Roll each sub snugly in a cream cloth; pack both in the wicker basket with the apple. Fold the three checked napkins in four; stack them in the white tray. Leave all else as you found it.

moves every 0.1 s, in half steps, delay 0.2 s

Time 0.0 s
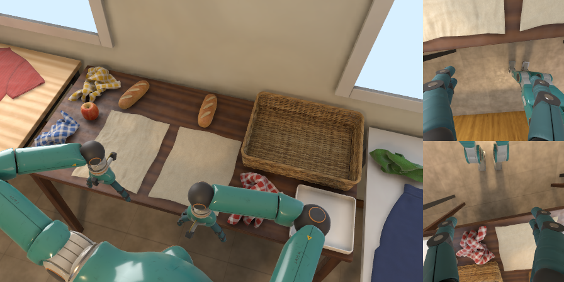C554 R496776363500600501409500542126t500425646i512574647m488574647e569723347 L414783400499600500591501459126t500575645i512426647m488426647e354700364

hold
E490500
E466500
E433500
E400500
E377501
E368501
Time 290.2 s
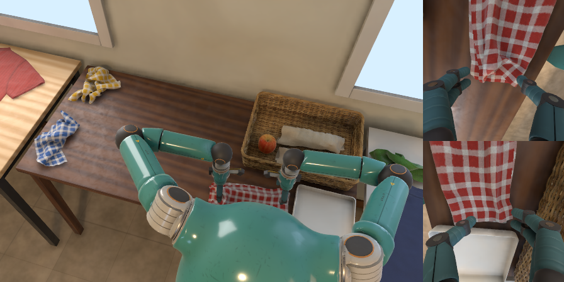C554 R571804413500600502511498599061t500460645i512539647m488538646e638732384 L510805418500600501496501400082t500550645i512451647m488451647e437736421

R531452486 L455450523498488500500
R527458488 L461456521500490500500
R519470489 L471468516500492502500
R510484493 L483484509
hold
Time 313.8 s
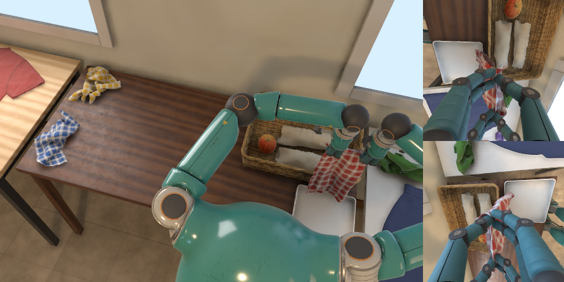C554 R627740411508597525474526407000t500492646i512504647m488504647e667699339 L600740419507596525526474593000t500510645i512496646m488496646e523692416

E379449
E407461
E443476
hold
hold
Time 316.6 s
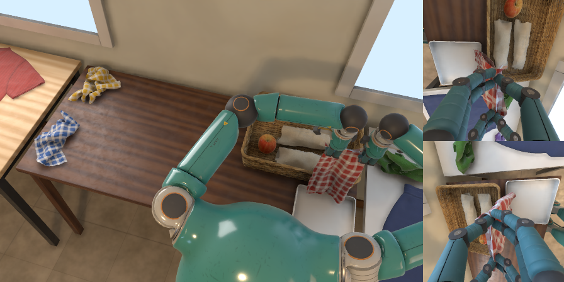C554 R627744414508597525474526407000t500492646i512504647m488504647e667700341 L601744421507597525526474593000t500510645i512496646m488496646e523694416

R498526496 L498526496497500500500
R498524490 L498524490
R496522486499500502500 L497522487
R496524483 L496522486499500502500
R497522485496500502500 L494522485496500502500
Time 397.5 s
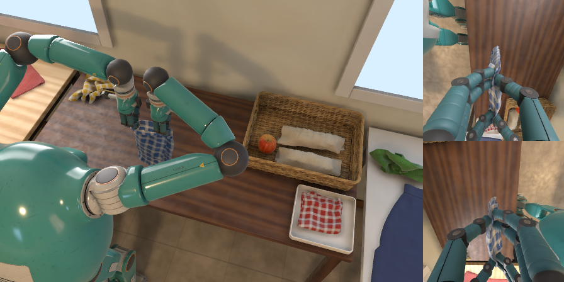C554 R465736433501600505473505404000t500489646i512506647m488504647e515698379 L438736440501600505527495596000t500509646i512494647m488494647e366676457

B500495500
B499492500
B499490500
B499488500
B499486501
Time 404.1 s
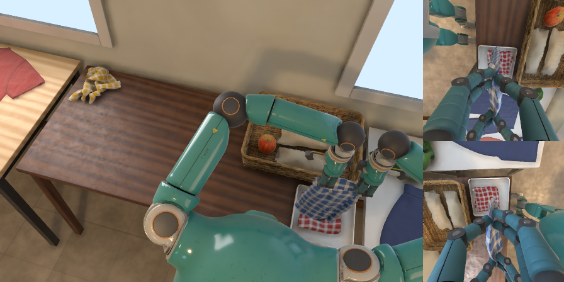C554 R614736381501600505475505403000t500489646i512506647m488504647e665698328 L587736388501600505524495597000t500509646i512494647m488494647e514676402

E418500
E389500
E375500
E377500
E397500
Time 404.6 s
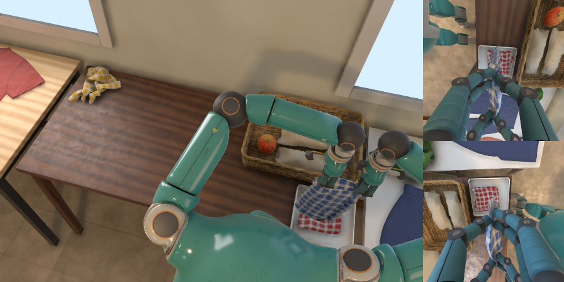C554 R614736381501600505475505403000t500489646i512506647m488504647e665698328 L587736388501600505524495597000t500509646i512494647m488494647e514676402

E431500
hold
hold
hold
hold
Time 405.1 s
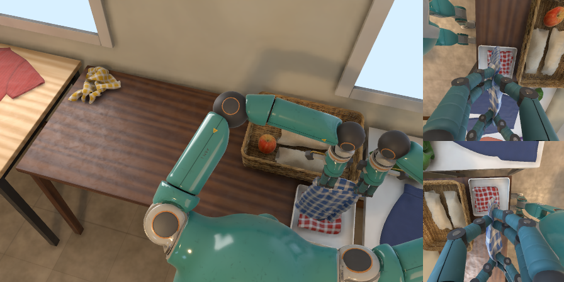C554 R614736381501600505475505403000t500489646i512506647m488504647e665698328 L587736388501600505524495597000t500509646i512494647m488494647e514676402

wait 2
R500502496498500499500 L500504496498500499500
R501506489494500499500 L500508491494500499500
R502510485491502500500 L502514485491502500500
R504512481489502499500 L503518483489502499500
R503514479488502498500 L503520479488502498500
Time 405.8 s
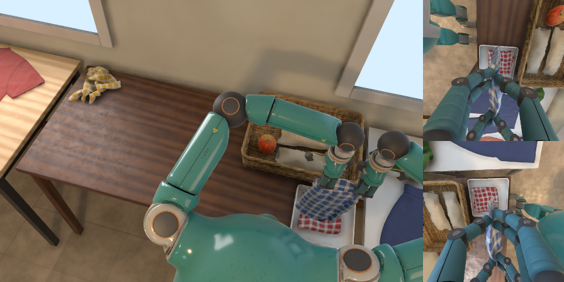C554 R614737380502600503475503403000t500489646i512506647m488504647e665698329 L587737387502600503524496597000t500509646i512494647m488494647e514677403

R503514479488502498500 L503518479486502497500
R503514479488502498500 L502520480486502497500
R503514479488502498500 L502518480488502498500
R501512482489502499500 L502516485489502499500
R502508488492502498500 L501512489493502501500
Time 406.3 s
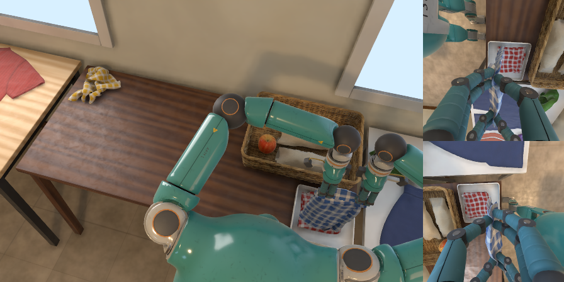C554 R615740374503600492473493404000t500489646i512506647m488504647e665699329 L588742381504600492526507596000t500509646i512494647m488494647e514682405

R501504494 L499506493
hold
hold
hold
hold
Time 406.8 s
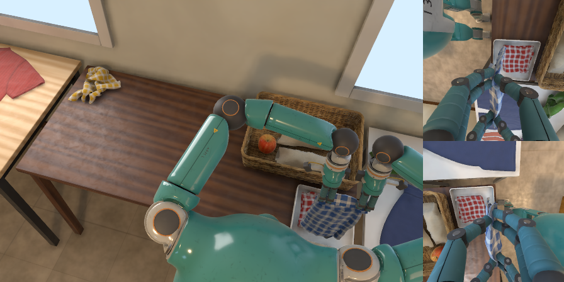C554 R615742371505599486472488405000t500489646i512506647m488504647e666700329 L589745378504599486527512595000t500509646i512494647m488494647e515684406

hold
hold
R502498501
hold
hold
hold
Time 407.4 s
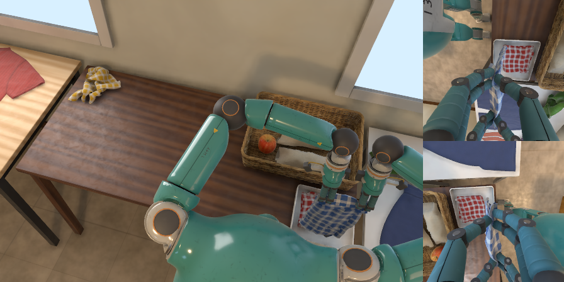C554 R615742371505599486472488405000t500489646i512506647m488504647e666700329 L588745378504599486527512595000t500509646i512494647m488494647e515684406

hold
hold
hold
hold
R500502500499496502500 L498502495500496500500
R498506499499490502500 L497504489500492500500
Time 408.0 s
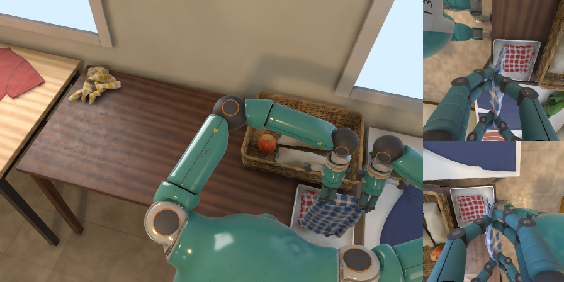C554 R615742371505599486472488405000t500489646i512506647m488504647e666700329 L589745378504599486527512595000t500509646i512494647m488494647e515684406

R499510497499486502500 L496508486499488502500
R501514498499484502500 L497512489499484502500
R500520500 L499520493
R499524502 L499524497
R501524503502500501500 L501524503
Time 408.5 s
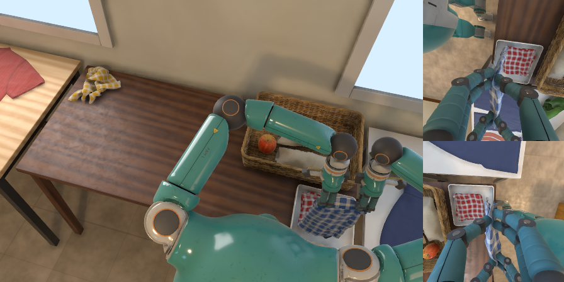C554 R615745371504599486482487402000t500489646i512506647m488504647e666701329 L588747376504599487518512598000t500509646i512494647m488494647e515684406

R502522508504500500500 L501522510503500499500
R508518523506500497500 L507520525505500498500
R511516538508500498500 L512516541508500498500
R515516552508502498500 L514516553508500498500
R515516554508502498500 L516516557508502498500
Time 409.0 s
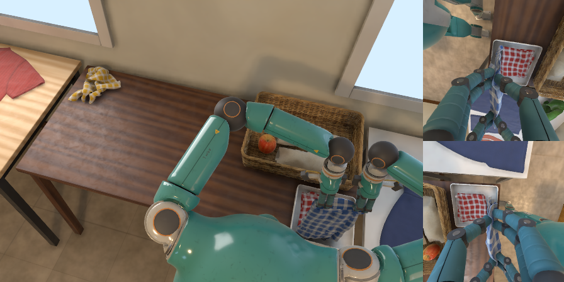C554 R616750375505599489482490402000t500489646i512506647m488504647e666703329 L589753379505599489518510598000t500509646i512494647m488494647e515687407

R515520552511502497500 L515520554511502497500
R513524546514500496500 L514524549514502496500
R512530544514500496500e500512509 L513532546514502496500
R512536544515502497500e499512506 L513536546514502496500
R512540544515502497500e500516504 L513540546515502497500
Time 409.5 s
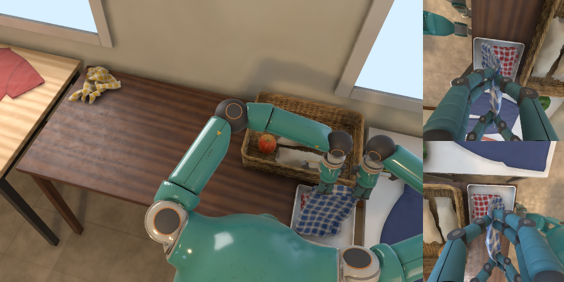C554 R620756388508600499481500402000t500489646i512506647m488504647e666708335 L593758394508600499520500598000t500509646i512494647m488494647e516690408

R512540541515502497500 L514540545515502497500
R511540538513502498500 L512540541513502498500
R510536535513502498500 L511536538511502497500
R510536535512502500500 L511534538511502497500
R510536535512502500500 L511534538512502500500
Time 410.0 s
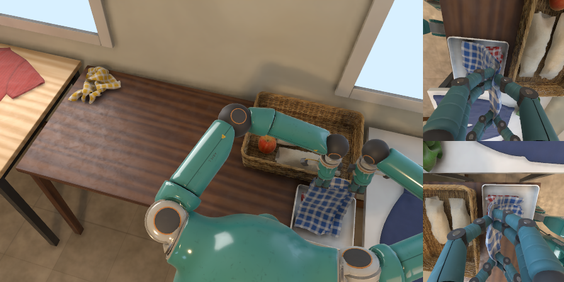C554 R623767400510599511479512403000t500489646i512506647m488504647e665712337 L596769406510599511521488597000t500509646i512494647m488494647e518694408

R509538533510502499500 L510534535512502500500
R508534530510502499500 L509534533510502499500
R507528525510502499500 L508528527508502498500
R505520516507502499500 L505520519507502499500
R502512508 L504510509
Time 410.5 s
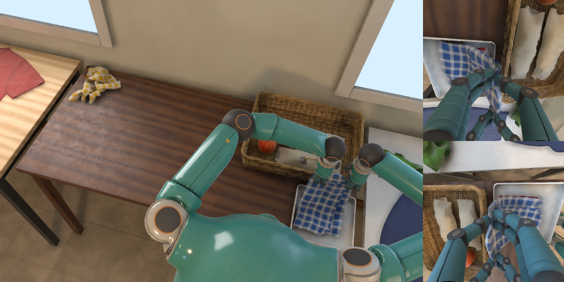C554 R626776409511597520477522405000t500489646i512506647m488504647e665718338 L599778416511597520523478595000t500509646i512494647m488494647e521700408

hold
hold
hold
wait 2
R499490490 L498490492
R495478481497500501500 L495478481497500501500
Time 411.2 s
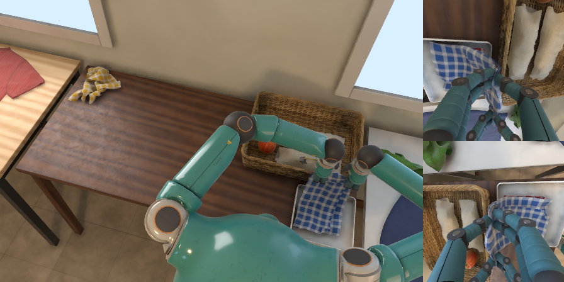C554 R626778411511597522477524406000t500489646i512506647m488504647e665720339 L600780418511597522523476594000t500509646i512494647m488494647e522701407

R492464470495502502500 L492464470495500502500
R490456465492502502500 L490456465492502502500
R491450463492502502500 L488450464492502502500
R490450465492502502500 L490448465492502502500
R491448467492502502500 L491448467492502502500
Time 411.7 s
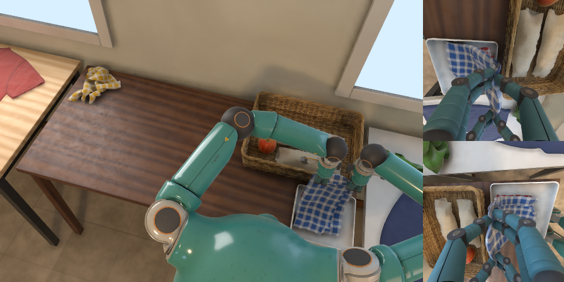C554 R624770404511598518476520405000t500489646i512506647m488504647e666716336 L598772411510598518525480595000t500509646i512494647m488494647e520697407

R491446467492502502500 L492448470492502502500
R490442469492502502500 L490442469491502504500
R489436471492502502500 L489436471491502504500
R490430474492504502500 L488432473492502502500
R489430475491504504500 L487432474492504502500
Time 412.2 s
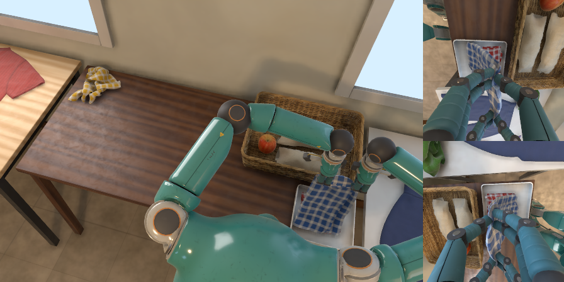C554 R621755395509599511474513404000t500489646i512506647m488504647e666708333 L595757402509599510527488596000t500509646i512494647m488494647e517689407

R487440479491504504500 L486438481492504502500
R486452483492504502500e493480512 L486450488493504505500
R484472488493512501500e495484513 L489470496495510504500
R484488491495520502500 L491486504496518503500
R481496494499524502500 L487494511497526501500
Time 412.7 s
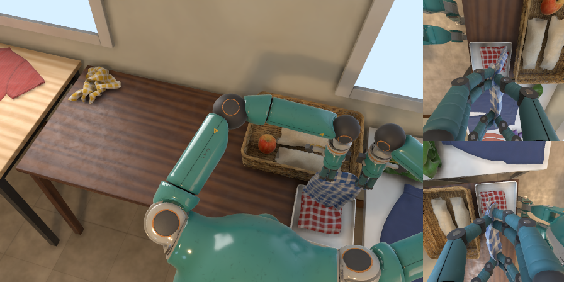C554 R618740389506600504471506405000t500489646i512506647m488504647e665702335 L592742397507600504530495595000t500509646i512494647m488494647e514682405

R477498496500528500500 L486496517499528502500
R470498500500530500500 L484498521501530503500
R468498500499530502500 L485498523502530501500
R465498501501530503500 L483498527500530500500
R464500503502530501500 L482498529500530500500
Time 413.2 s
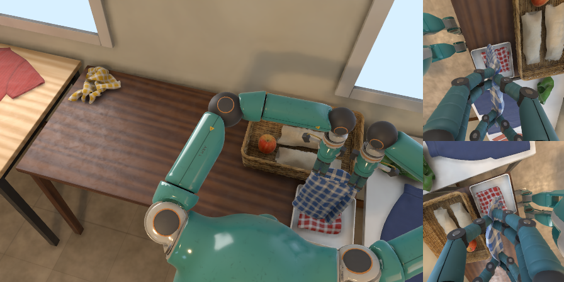C554 R612738387506600501449504414000t500489646i512506647m488504647e663700339 L588740400505600501551497586000t500509646i512494647m488494647e511683408

R460500505500528500500e484482528 L481498530500528500500
R460498505499528502500e482472524 L481498530501528503500
R460498505501530503500 L482498529501530503500
R460502505501530503500 L483500527500530500500
R462500506502530501500 L485500526500530500500
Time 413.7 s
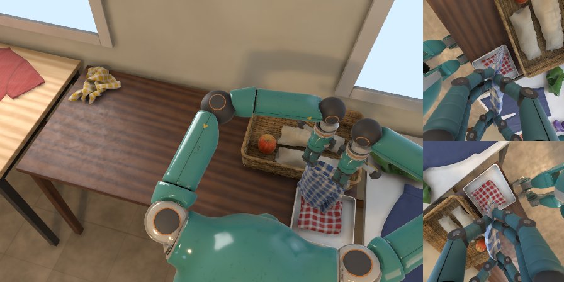C554 R601738388505600499426503433000t500489646i512506647m488504647e659697347 L583739408504600500574497567000t500509646i512494647m488494647e506685411

R462500506500530500500 L486500522501530503500
R463500505501530503500 L488498518501528503500
R463502505501530503500 L489500515502528501500
R463504505502528501500 L490504513502530501500
R460506505502528501500 L490508513502530501500
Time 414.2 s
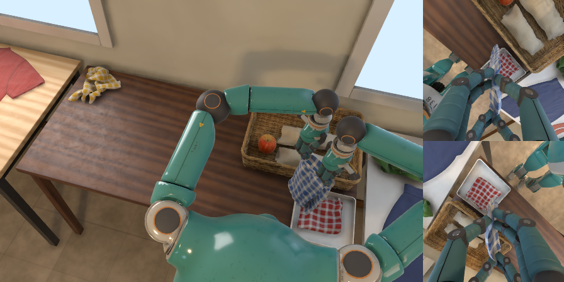C554 R592738390503600499412502453000t500489646i512506647m488504647e654696355 L579739414503600499588498547000t500509646i512494647m488494647e503687413

R460508505501530503500 L489508515500530500500
R459510507501530503500 L490508513499530502500
R459514507502530501500 L491510511501528503500
R460514505502530501500 L494512510502528501500
R463514505501530503500e477492521 L492514509502530501500
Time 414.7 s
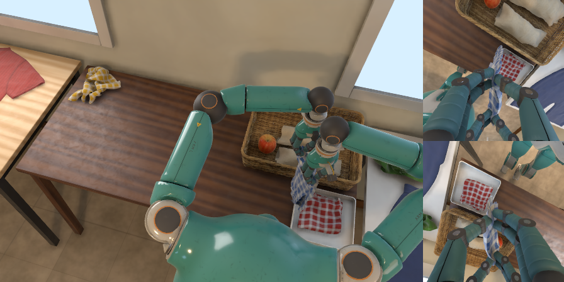C554 R581740391502600499402501479000t500489646i512506647m488504647e648695363 L576741417502600499598498520000t500509646i512494647m488494647e501689415

R468514505501528503500 L492514509502528501500
R482510504 L495508504500518500500
R495502502500506500500
R500500500 L500500500500500500500
L500500500
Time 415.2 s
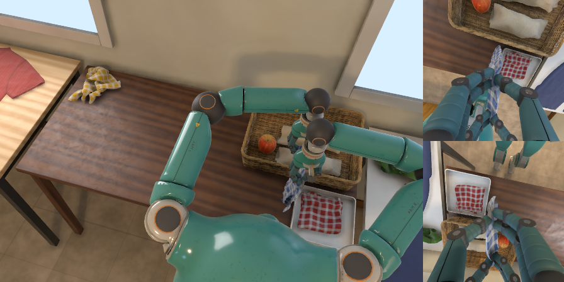C554 R572743393500600500400500503000t500489646i512506647m488504647e643694368 L574744420501600500600499496000t500509646i512494647m488494647e500692416

hold
R497502501500502500500 L500502500500504500500
R487508502500514500500 L496508503500514500500
R479516504502522501500 L494514503502522501500
R479520504502520501500 L493518505502520501500
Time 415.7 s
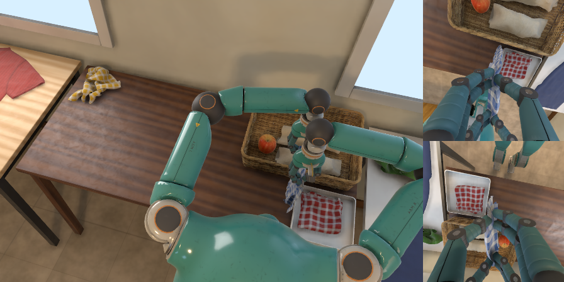C554 R572744392501600500400501504000t500489646i512506647m488504647e642694369 L574744420501600500600499495000t500509646i512494647m488494647e500692416

R482524504500514500500 L494524503500514500500
R486528504500510500500 L495530502500510500500
R486532504499508502500 L492532502500508500500
R482532504500506500500 L489532503500506500500
R476534505500506500500 L484534505500506500500
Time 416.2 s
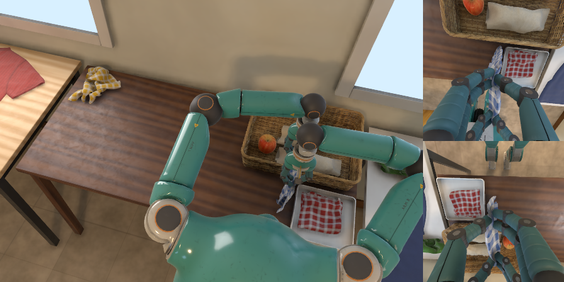C554 R567750394500600500402500520000t500489646i512506647m488504647e639696372 L572750420500600500598500479000t500509646i512494647m488494647e498696418

R468534507 L475534507
R462534511 L464534512
R456534512 L454534513
R452534512 L449534513
R452538512 L449536513e451512509
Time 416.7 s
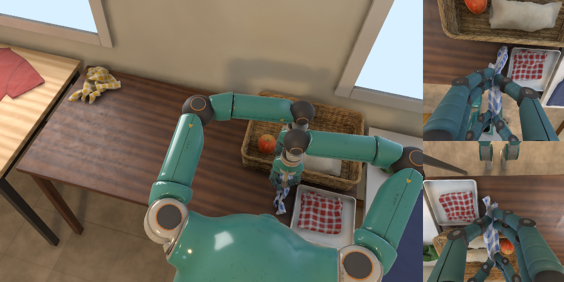C554 R559759396500600500403500524000t500489646i512506647m488504647e633701378 L566760422500600501597500476000t500509646i512494647m488494647e493700421

R454540513 L451540514e454512509
R452542512e454518525 L453542515
R450544511 L451546514
R449542513 L451542514
R450548511 L450548511
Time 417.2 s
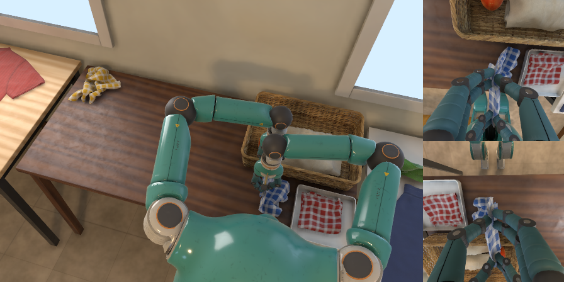C554 R546770399500600500403500524000t500489646i512506647m488504647e621707386 L552770426500600500597500476000t500509646i512494647m488494647e480704423

R450546511 L449546513
R452546512 L451544514
R452546512 L451544514
R449544513 L452546512
R449544513 L450546511
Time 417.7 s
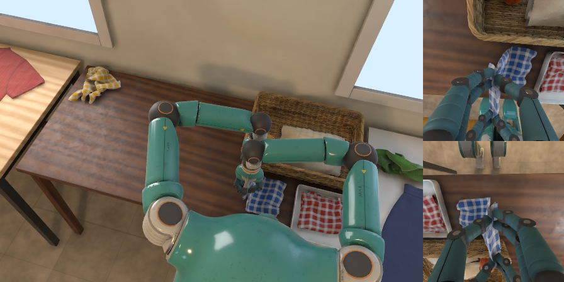C554 R533783403500600499403500524000t500489646i512506647m488504647e607714391 L539782429500600501597500476000t500509646i512494647m488494647e467710424

R450546511 L449544513
R449544513 L448544515
R449544513502498501500 L451544514
R453542510 L454542513
R456540510e451520498 L457540511
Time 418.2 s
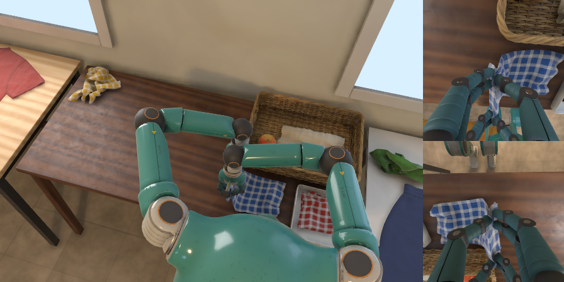C554 R519795406500600499403500524000t500489646i512506647m488504647e593723393 L525795433500600501597500476000t500509646i512494647m488494647e456716422

R461536508 L460538510
R466532508 L466534508
R471530507 L470530508
R475528507 L475528507
R478526506 L478526506
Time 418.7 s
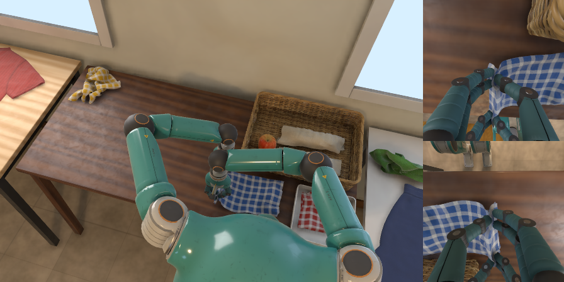C554 R508805409500600500403500523000t500489646i512506647m488504647e580729392 L515805436500600501597500476000t500509646i512494647m488494647e447721420

R479522504 L481522505
R485516503 L486516504
R492510502 L492510502
R497506501 L497504501
L500502500498500499500
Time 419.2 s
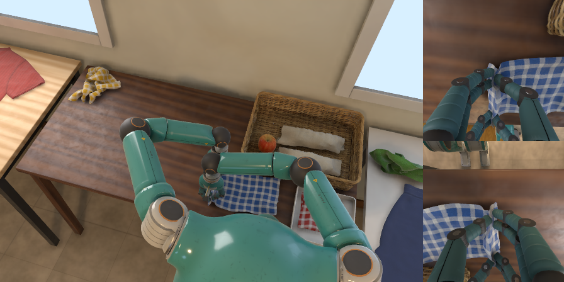C554 R503810410500600500403500523000t500489646i512506647m488504647e573733391 L510811437500600501597500476000t500509646i512494647m488494647e444723418

L500500500
hold
E504501
E523508
E554520
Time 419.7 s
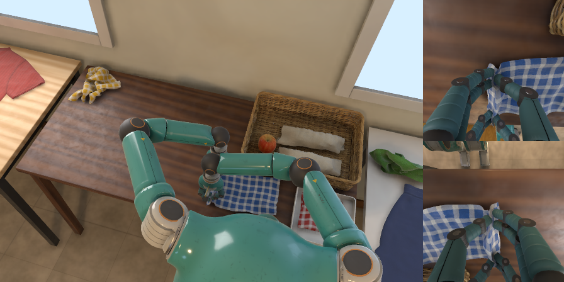C554 R503811410500600500403500523000t500489646i512506647m488504647e573734390 L509811437500600500597500476000t500509646i512494647m488494647e443724418

E586531
E607539
E609539
E591533
E558521
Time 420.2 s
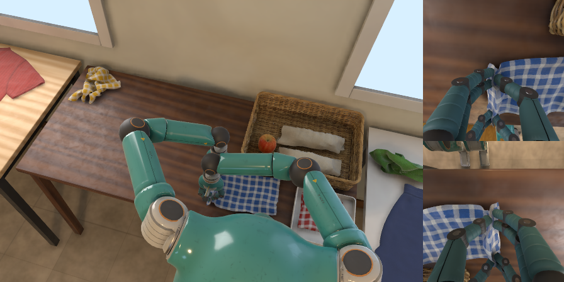C554 R503811410500600500403500523000t500489646i512506647m488504647e573734390 L509811437500600500597500476000t500509646i512494647m488494647e443724418

hold
hold
hold
hold
hold
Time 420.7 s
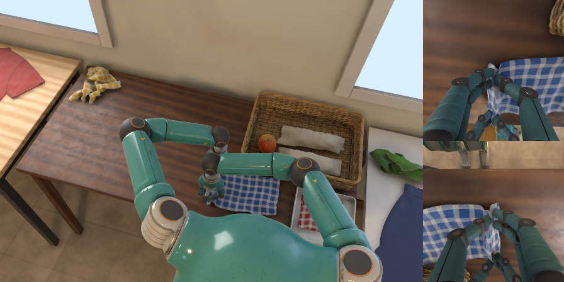C554 R503811410500600500403500523000t500489646i512506647m488504647e573734390 L509811437500600500597500476000t500509646i512494647m488494647e443724418

hold
R502502499 L502504499
R502506499 L504510498
R504512498 L504514498
R504514498 L504516498
R504514498 L503514501
R504512498 L503512501
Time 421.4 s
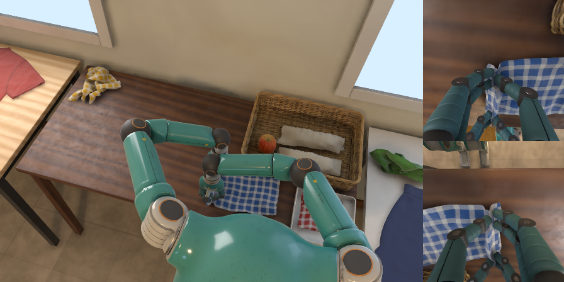C554 R504813410500600500403500523000t500489646i512506647m488504647e573734390 L510813437500600500597500476000t500509646i512494647m488494647e444725418

R502510499 L503510501
R502508499 L502510499
R500506500 L500506500
R500504500 L500504500
hold
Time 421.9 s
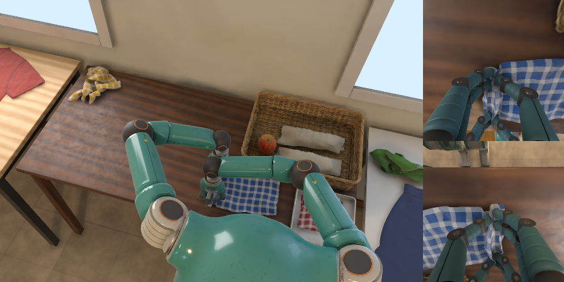C554 R504815410500600500403500523000t500489646i512506647m488504647e573736390 L511816436500600500597500476000t500509646i512494647m488494647e445727418

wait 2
R498500501t500507497i500496498m500495497 L496502502t500494497i500504498m500505498
R496500500t500497499i500506500m500506499 Lt500504499i500495499m500495499e501494502
R494500501t500487500i500516500m500517500 L495502503t500514499i500484499m500484499
R495500503t500484500i500519500m500521500 L495502503t500518500i500481500m500480500
R495500504t500486500i500516500 L494500501i500484500m500483500
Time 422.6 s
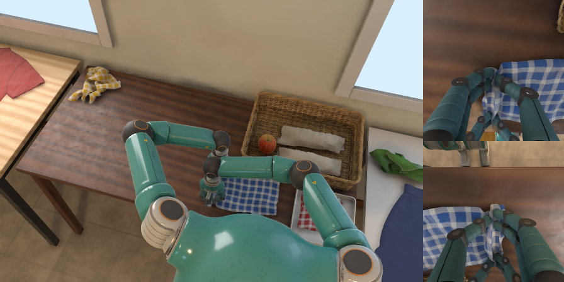C554 R504816410500600500403500523000t500489646i512507647m488505647e573737390 L510816437500600500597500476000t500509646i512493647m488494647e445726419

R496500502i500509500 L496500500t500508500
R496500500 L496500500m500496500
R494500501 L496500502
L495500503
R496500502 L495500503
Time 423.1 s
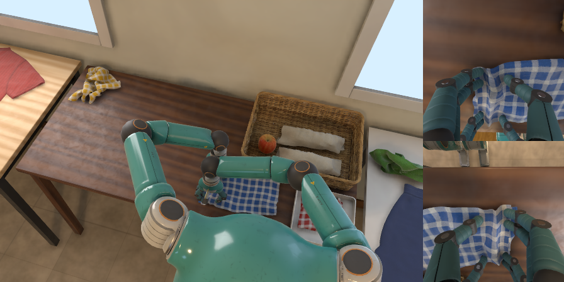C554 R503816410500600500403500523036t500473645i512526647m488526647e572737389 L509817437500600500597500476035t500527646i512475647m488475646e444726418

R495500503 L496500502
L496500500
R496500502 L494500501
R495500503 L495500503
R494500501 L495500503
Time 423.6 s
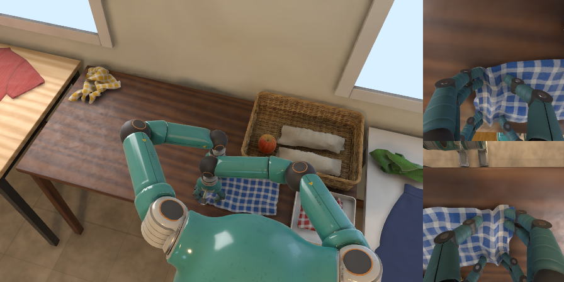C554 R501816411500600500403500523036t500473645i512526647m488526647e570737389 L508817437500600500597500476036t500527645i512474646m488474646e443726418

R496500500
hold
hold
hold
R500498500t500505500i500494500m500494500 L500498500
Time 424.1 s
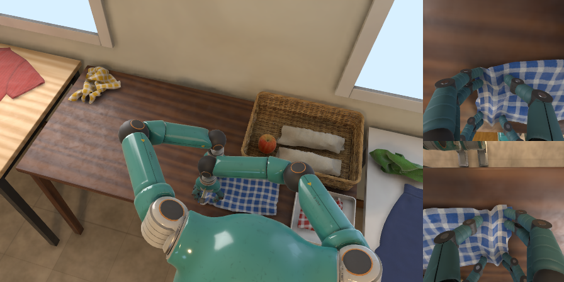C554 R500816411500600500403500523036t500473645i512526647m488526647e569737389 L507816438500600500597500476036t500527645i512474646m488474646e443726418

R500496500 L498496501
R500490500t500505500m500494500 L498490501
R501484502t500505500i500494500m500494500 L500484500
R503476501500498500500t500505500 L502476499
R504470500500494500500t500505499i500495499m500495499e508476507 L502468499
R510464502500492500500t500502500i500499500m500499500 L504462498
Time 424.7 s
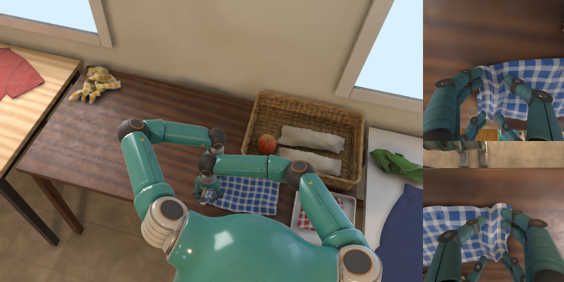C554 R500814411500600500403500523025t500478645i512520647m488520647e569736389 L506814438500600500597500476036t500527645i512474646m488474646e442724418

R517460503500490500500 L504458498
R521472501500484500500 L505466497
R526484503499476498500 L507478497
R530492504499470498500 L510486498
R536494505500468500500 L512486497
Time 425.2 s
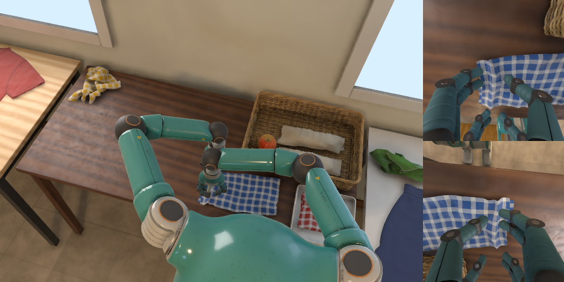C554 R504805411500600500401500512018t500482645i512517647m488517647e574730391 L508804437500600500597500476036t500527645i512474646m488474646e441719417

R541496507498466501500 L515488493
R545496508498466501500 L516490492
R550496508500466500500 L517490494
R553496510500466500500 L517490494
R555498510499466498500e547486500 L517492494
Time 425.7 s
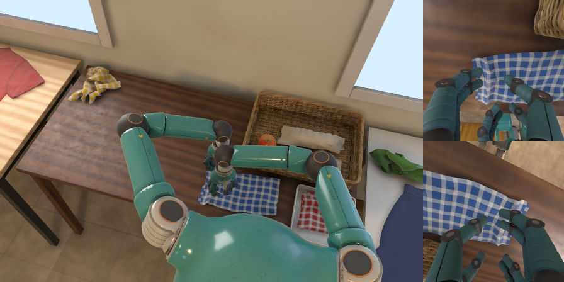C554 R515803413500600500402500481018t500482645i512517647m488517647e584728393 L511801436500600500597500476036t500527645i512474646m488474646e443718418

R557498509499468498500 L517492494
R555498510500468500500 L515494495
R555500510500466500500 L513496494
R555500510500466500500 L511496495
R553498509500466500500 L508496498
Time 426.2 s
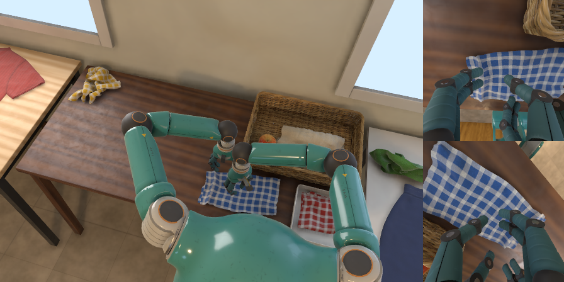C554 R530802416500600500412500452018t500482645i512517647m488517647e597726393 L516799434500600500597500476036t500527645i512474646m488474646e446718419

R549500506500466500500 L506498499
R546500505499466498500
R546504505499466498500
R549506506500466500500
R551510505498466501500
